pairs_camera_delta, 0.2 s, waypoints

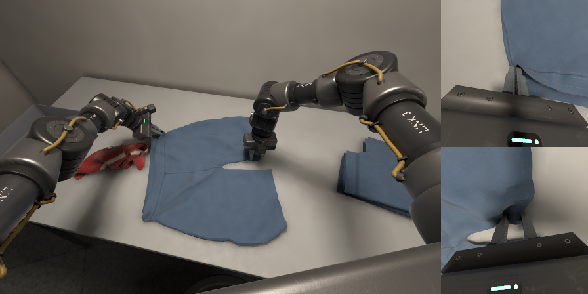R 139 38 828, -1 61 79, 100 -3 4, 29. L -252 -59 875, 45 28 85, 11 93 -36, 2. Base. Head -10 52. Camera 692, 0 -62 -79

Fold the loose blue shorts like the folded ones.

R: position x=+1 y=+2 z=+1 rotation rx=+0.0 ry=+0.4 rz=-0.3 grip=-10 | L: position x=+0 y=+0 z=+0 rotation rx=-0.1 ry=+0.0 rz=+0.0 grip=-1 | base forward=+0 left=+0 turn_left=+0.0
